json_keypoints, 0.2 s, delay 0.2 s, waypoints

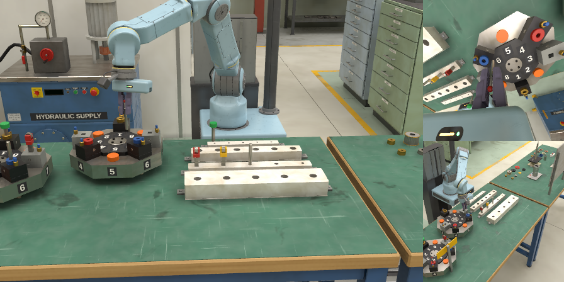R 542 -337 206, 16 -5 -99, -25 -97 1, 7. Base. Camera 1800 -152 655, -91 5 -40, 5 100 0
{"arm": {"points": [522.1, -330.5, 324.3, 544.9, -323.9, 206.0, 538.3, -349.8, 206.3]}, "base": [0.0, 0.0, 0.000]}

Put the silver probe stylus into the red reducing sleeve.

{"arm": {"points": [521.7, -425.8, 328.0, 545.6, -426.5, 210.0, 537.9, -445.0, 210.2]}, "base": [0.0, -0.4, 0.000]}
